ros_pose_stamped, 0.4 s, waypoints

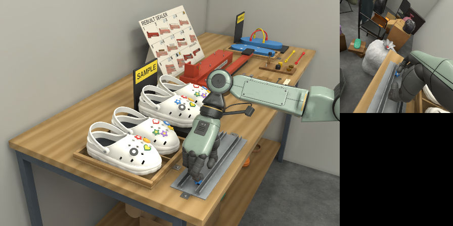R 489 229 4, -2 -8 -100, -5 100 -7, 21, tips 22 29 128, 22 84 130, 8 52 90, -14 49 79. Base. Camera 76 963 644, 52 -71 -47, -80 -60 2
pose: {position: {x: 0.4886, y: 0.2286, z: 0.0036}, orientation: {x: 0.026, y: -0.999, z: 0.038, w: 0.012}}
gripper: {position: 0.0207}
thumb: {thumb_x: 0.0224, thumb_y: 0.0285, thumb_z: 0.1285}
index: {index_x: 0.0225, index_y: 0.0843, index_z: 0.1305}
middle: {middle_x: 0.0081, middle_y: 0.0524, middle_z: 0.0897}
ring: {ring_x: -0.0135, ring_y: 0.0488, ring_z: 0.0792}
base: {forward: 0.0000, left: 0.0000, turn_left: 0.000}

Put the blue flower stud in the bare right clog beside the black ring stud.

pose: {position: {x: 0.5013, y: 0.2516, z: 0.0107}, orientation: {x: 0.043, y: -0.997, z: -0.020, w: 0.069}}
gripper: {position: 0.0206}
thumb: {thumb_x: 0.0224, thumb_y: 0.0286, thumb_z: 0.1285}
index: {index_x: 0.0224, index_y: 0.0844, index_z: 0.1310}
middle: {middle_x: 0.0081, middle_y: 0.0524, middle_z: 0.0898}
ring: {ring_x: -0.0135, ring_y: 0.0488, ring_z: 0.0794}
